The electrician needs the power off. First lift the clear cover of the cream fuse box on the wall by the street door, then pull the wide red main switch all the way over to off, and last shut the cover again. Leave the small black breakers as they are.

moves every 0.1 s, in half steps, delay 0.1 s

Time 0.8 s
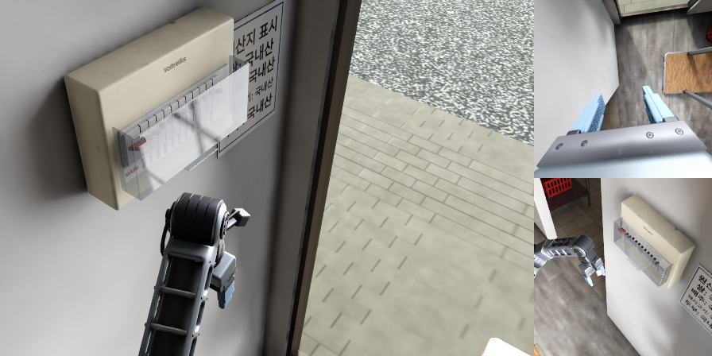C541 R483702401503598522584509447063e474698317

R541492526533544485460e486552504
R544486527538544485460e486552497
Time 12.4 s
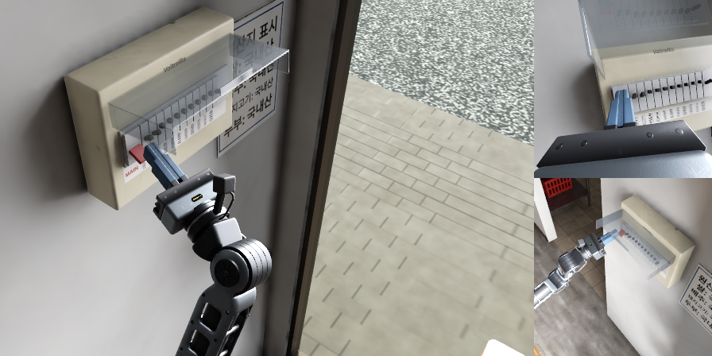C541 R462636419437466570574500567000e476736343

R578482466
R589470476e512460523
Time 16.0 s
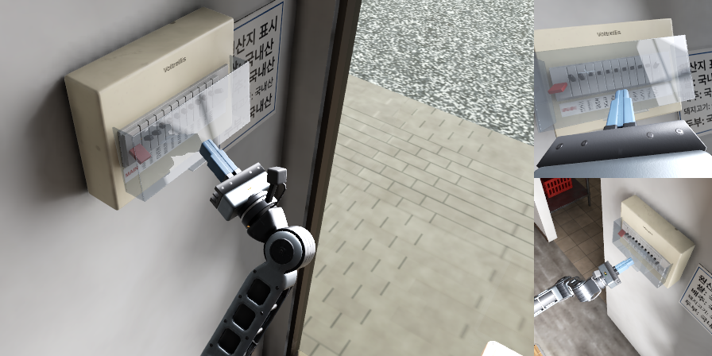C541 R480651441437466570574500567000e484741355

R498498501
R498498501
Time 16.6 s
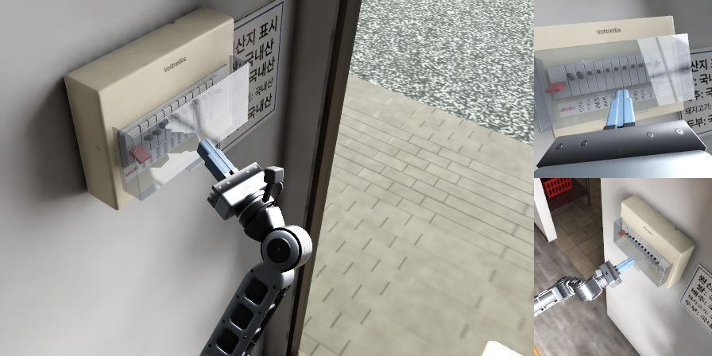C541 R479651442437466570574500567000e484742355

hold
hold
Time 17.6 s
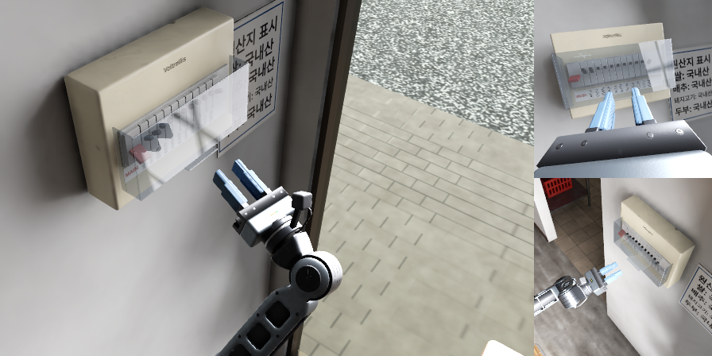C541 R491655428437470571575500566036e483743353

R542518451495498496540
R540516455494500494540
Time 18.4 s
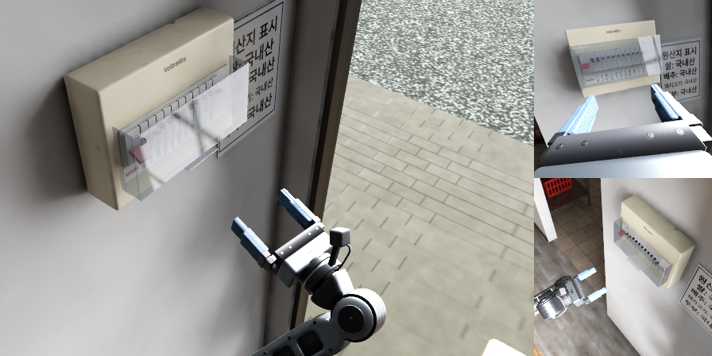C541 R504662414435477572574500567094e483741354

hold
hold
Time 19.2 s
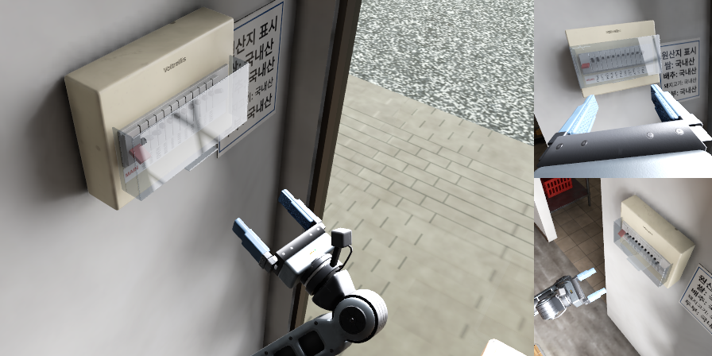C541 R504662414435477572574500567094e483741354

hold
hold
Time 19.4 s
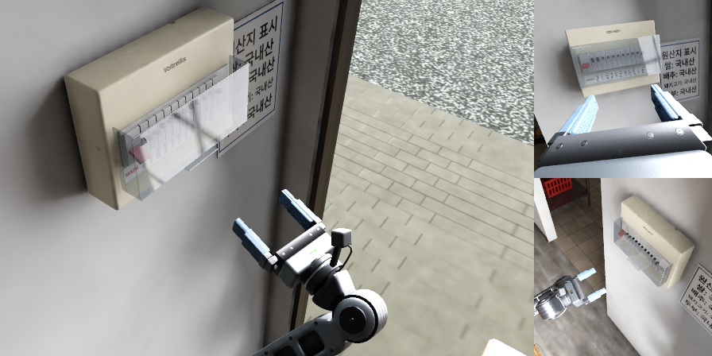C541 R504662414435477572574500567094e483741354

hold
hold
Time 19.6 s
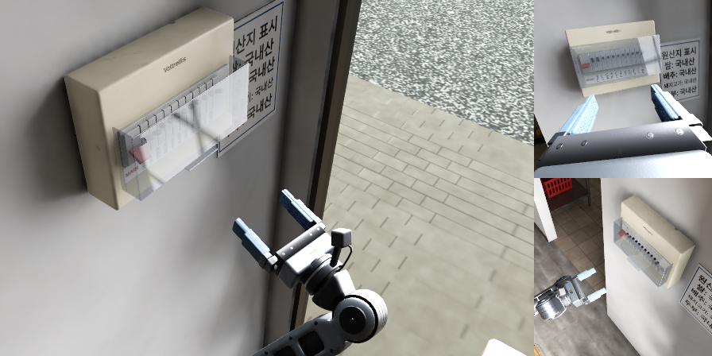C541 R504662414435477572574500567094e483741354

hold
hold
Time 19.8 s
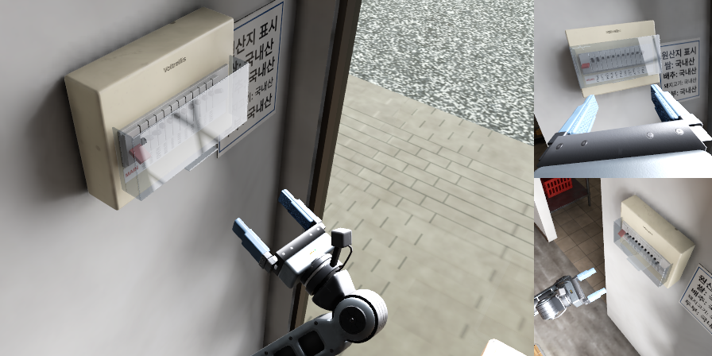C541 R504662414435477572574500567094e483741354

done
